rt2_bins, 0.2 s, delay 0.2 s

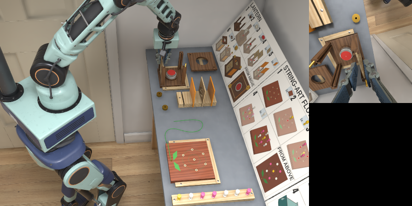R 510 -46 124, 18 22 -96, -77 64 0, 18. Base. Camera -308 -749 1061, 49 44 -75, 69 -72 3

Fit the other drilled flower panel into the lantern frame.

0 131 90 141 128 128 128 222 128 128 128
